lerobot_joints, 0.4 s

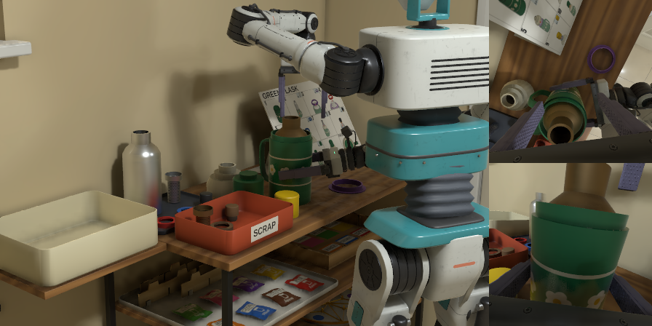R joints 43 19 -87 87 -63 -9 -70, 470 174 94, 44 88 -18, 89 -45 0, 123. L joints 107 25 -102 87 105 -85 29, 498 101 245, 1 -1 -100, -51 -86 1, 106. Torso joints 397. Base. Camera -1477 1136 725, 88 -38 -27, -40 -92 0
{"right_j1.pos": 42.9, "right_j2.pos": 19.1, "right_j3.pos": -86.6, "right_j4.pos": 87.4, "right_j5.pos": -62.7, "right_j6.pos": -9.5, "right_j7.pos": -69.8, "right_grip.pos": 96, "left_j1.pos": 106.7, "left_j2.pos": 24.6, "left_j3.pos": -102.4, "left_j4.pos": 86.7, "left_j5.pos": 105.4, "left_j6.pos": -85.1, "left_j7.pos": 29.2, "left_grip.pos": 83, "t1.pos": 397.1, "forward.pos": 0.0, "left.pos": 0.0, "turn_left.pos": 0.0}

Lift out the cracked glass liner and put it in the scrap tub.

{"right_j1.pos": 42.9, "right_j2.pos": 19.1, "right_j3.pos": -86.6, "right_j4.pos": 87.4, "right_j5.pos": -62.7, "right_j6.pos": -9.6, "right_j7.pos": -69.8, "right_grip.pos": 88, "left_j1.pos": 109.8, "left_j2.pos": 35.7, "left_j3.pos": -102.5, "left_j4.pos": 98.5, "left_j5.pos": 105.9, "left_j6.pos": -87.3, "left_j7.pos": 34.4, "left_grip.pos": 83, "t1.pos": 397.1, "forward.pos": 0.0, "left.pos": 0.1, "turn_left.pos": 0.0}
